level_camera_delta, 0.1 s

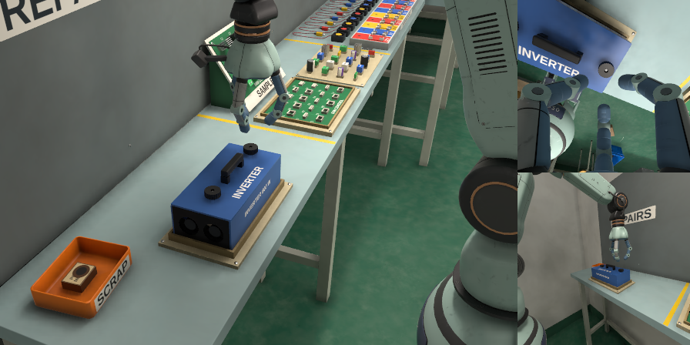R -9 456 883, 0 100 0, 45 0 89, 42, tips 0 -30 147, 25 14 146, -25 15 146. Base. Camera 613, 0 54 84, 100 0 0

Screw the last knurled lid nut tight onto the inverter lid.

R509477487500452500517t500492500i508504501m492505501 B500500500
